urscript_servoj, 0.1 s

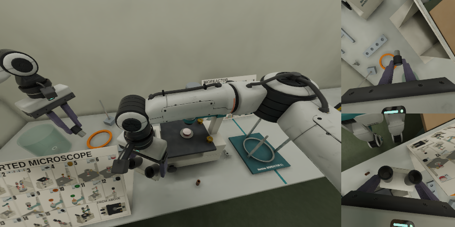R joints 94 -2 -94 99 93 -85 -60, 326 88 948, 0 1 -100, 34 94 1, 104. L joints 103 71 -97 95 94 -94 -85, 450 420 1004, 0 0 -100, -94 34 0, 30. Torso joints 389. Base. Head 2 42. Camera 154 3 1365, 74 3 -67, 4 -100 0
servoj([1.6353, -0.0313, -1.6457, 1.7232, 1.6181, -1.4799, -1.0488]) # right
rq_move(48) # right
servoj([1.7898, 1.2310, -1.6918, 1.6657, 1.6491, -1.6468, -1.4806]) # left
rq_move(195) # left
set_torso([0.389])
set_base([0.000, 0.000, 0.0000])
set_head([0.0377, 0.7347])

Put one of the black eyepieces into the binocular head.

servoj([1.7139, -0.0273, -1.5778, 1.6503, 1.7072, -1.5444, -0.8360]) # right
rq_move(68) # right
servoj([1.7920, 1.2305, -1.6905, 1.6655, 1.6501, -1.6500, -1.4802]) # left
rq_move(212) # left
set_torso([0.388])
